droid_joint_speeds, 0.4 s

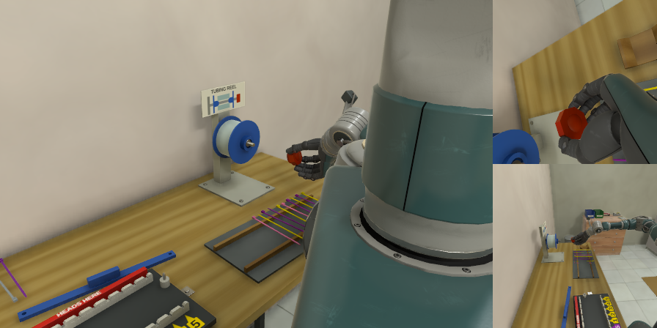R joints 98 137 -102 106 -123 43 -26, 219 -722 134, 90 -31 -32, -44 -57 -69, 36, tips 15 22 124, 21 73 126, 3 73 126, -13 65 122, -28 67 109. Torso joints 626. Base. Camera 94 192 511, 25 -88 -40, -96 -27 0

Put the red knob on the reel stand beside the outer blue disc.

[0.61, -0.09, -0.33, 0.13, -0.73, 0.04, 0.89, 0.77, 0.000, 0.000, 0.000, 0.000, 0.000, 0.000, 0.000, 0.000, 0.000, 0.000, 0.000, 0.000, 0.000, 0.000, 0.000, -0.001, 0.000, 0.000, 0.000]
